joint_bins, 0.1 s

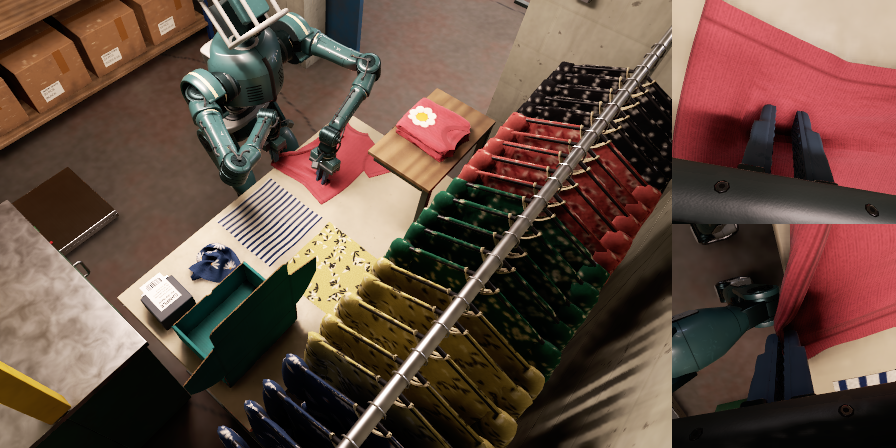R joints 87 26 -111 143 67 -80 31, 217 -81 26, 6 1 -100, 100 -1 6, 3. L joints 89 15 -106 96 89 -62 -10, 415 -34 16, 0 -20 -98, -100 1 0, 16. Torso joints 344. Base. Camera 1178 -892 1501, -33 42 -84, 76 65 3

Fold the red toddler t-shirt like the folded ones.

128 128 128 128 128 128 128 0 128 128 128 128 128 128 128 37 128 128 128 128
